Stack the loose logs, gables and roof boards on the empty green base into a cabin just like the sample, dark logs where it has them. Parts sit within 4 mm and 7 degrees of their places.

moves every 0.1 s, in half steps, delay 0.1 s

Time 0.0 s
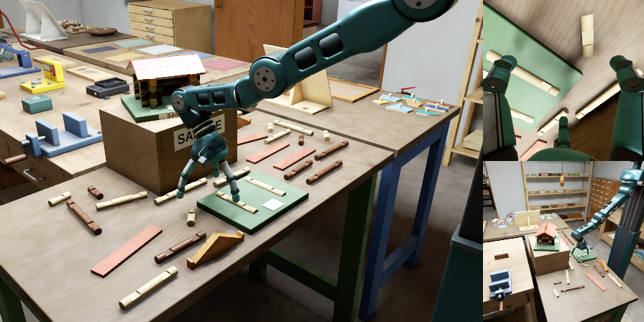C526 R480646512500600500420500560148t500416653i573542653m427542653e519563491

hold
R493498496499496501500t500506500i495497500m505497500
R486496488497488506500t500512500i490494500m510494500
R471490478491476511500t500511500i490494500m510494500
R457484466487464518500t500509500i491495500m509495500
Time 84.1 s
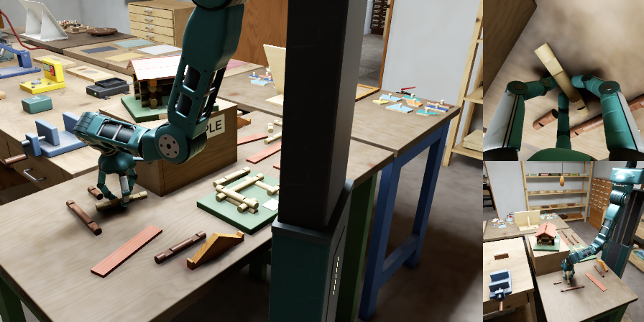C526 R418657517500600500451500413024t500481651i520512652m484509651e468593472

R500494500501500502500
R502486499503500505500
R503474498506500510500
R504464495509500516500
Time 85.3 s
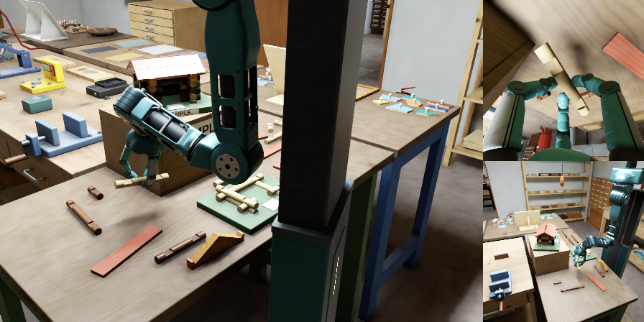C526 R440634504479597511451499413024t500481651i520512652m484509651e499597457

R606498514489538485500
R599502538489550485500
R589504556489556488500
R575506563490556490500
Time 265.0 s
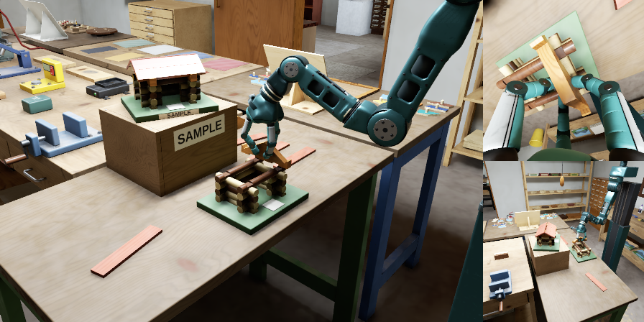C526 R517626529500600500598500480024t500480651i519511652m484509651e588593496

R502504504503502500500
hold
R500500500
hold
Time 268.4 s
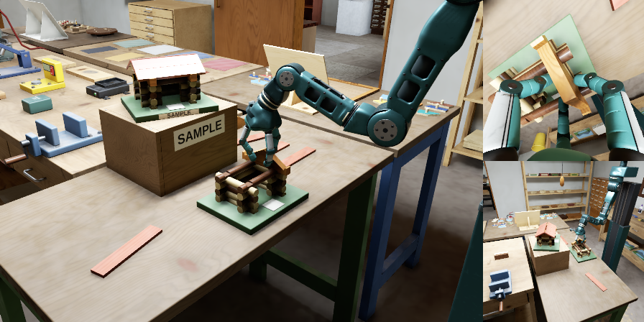C526 R516631530503600502597497477040t500471652i524514652m476514652e588593496

R500474500
R502456507
R503442518500502500500
R505444549499508502500
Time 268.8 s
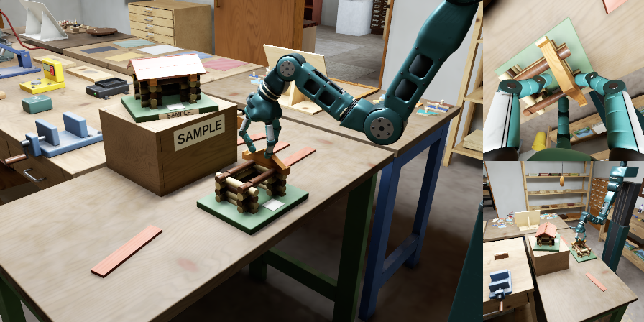C526 R516624531503600502597498476042t500471652i525515652m475515652e586593497

R510454583499514502500
R514474607499516502500
R514494615499518502500
R516512617499520502500
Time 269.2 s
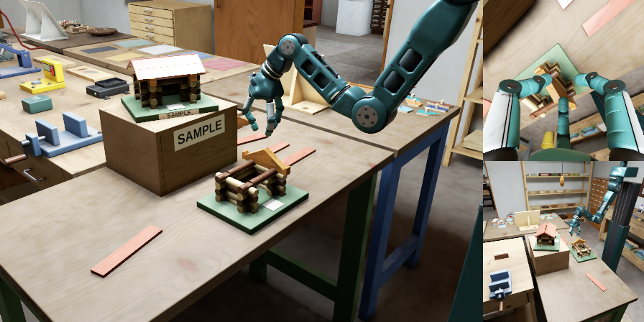C526 R519616549502600501594499467042t500471652i525515652m475515652e581589506

R515528611499518502500
R513554595500514503500
R510578574502512501500
R506584545502508501500
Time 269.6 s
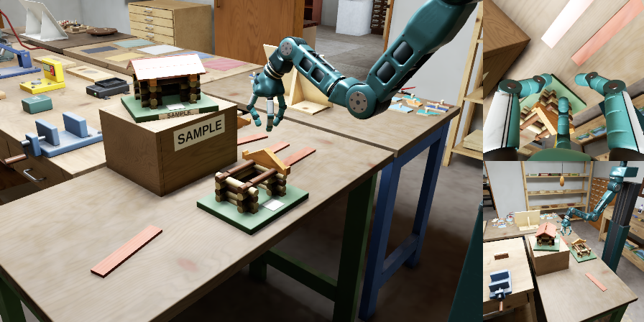C526 R522624572501600499589499455042t500471652i525515652m475515652e580585517

R503576524502504501500
R501558508
R500538500
R500518497
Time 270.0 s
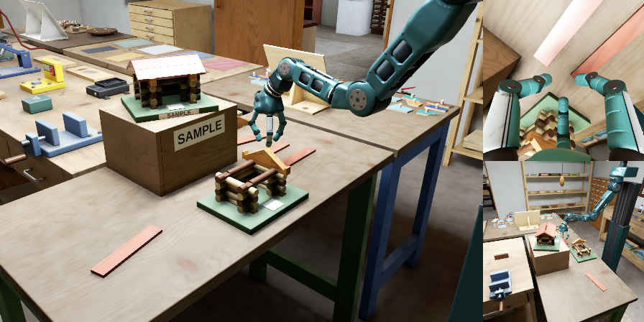C526 R522639577500600499588499452042t500471652i525515652m475515652e580584519

hold
R500500500
hold
B501500500
B507500497
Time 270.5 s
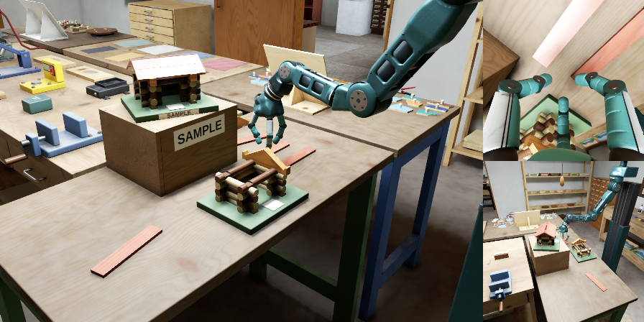C526 R522640577500600499588500453042t500471652i525515652m475515652e581584519

B517500492
B529500487
B540499482
B550499478
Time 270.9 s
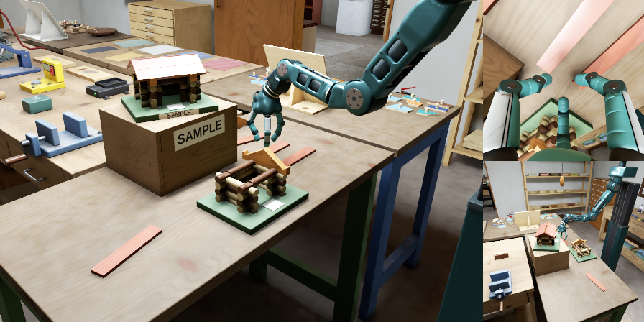C526 R520639583500600500587500451042t500471652i525515652m475515652e577584524

B557499476
R499502504 B562499474
B564498471
B564498470
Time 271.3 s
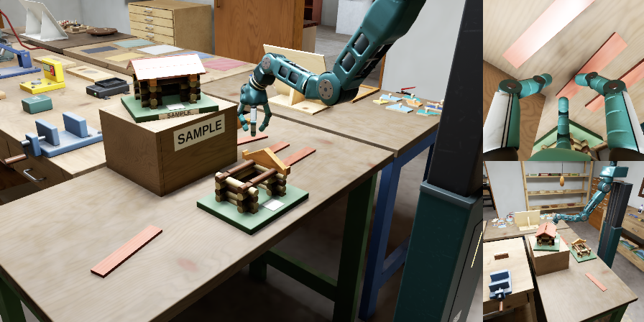C526 R511640608500600500583500445042t500471652i525515652m475515652e564584544

B562498473
B557499476
B550499479
B541499482
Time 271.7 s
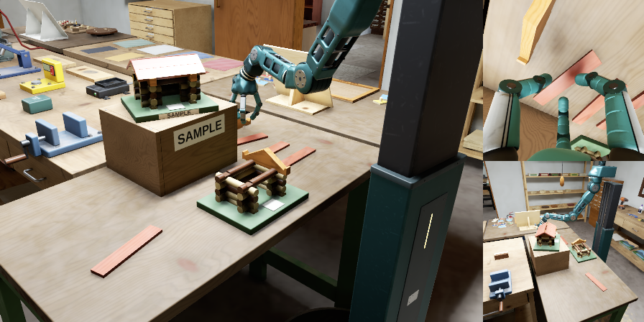C526 R503640636500600499578499438042t500471652i525515652m475515652e551584568

R501496494 B529499487
B518500493
R503496495502500501500
hold
